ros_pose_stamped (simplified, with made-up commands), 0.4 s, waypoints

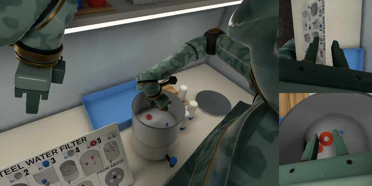R 363 -222 246, -7 -47 -88, -99 13 0, 31. L 416 193 521, 26 33 -91, 88 -46 9, 28. Base. Camera 91 196 784, 51 -51 -69, -68 -73 3
right_pose: {position: {x: 0.3634, y: -0.2215, z: 0.2457}, orientation: {x: 0.640, y: -0.728, z: 0.160, w: 0.186}}
right_gripper: {position: 0.0311}
left_pose: {position: {x: 0.4162, y: 0.1926, z: 0.5209}, orientation: {x: -0.830, y: -0.515, z: -0.203, w: 0.074}}
left_gripper: {position: 0.0279}
base: {forward: 0.0000, left: 0.0000, turn_left: 0.000}

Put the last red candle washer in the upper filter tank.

right_pose: {position: {x: 0.3629, y: -0.2202, z: 0.2116}, orientation: {x: 0.640, y: -0.730, z: 0.157, w: 0.182}}
right_gripper: {position: 0.0274}
left_pose: {position: {x: 0.4160, y: 0.1920, z: 0.5212}, orientation: {x: -0.830, y: -0.515, z: -0.203, w: 0.074}}
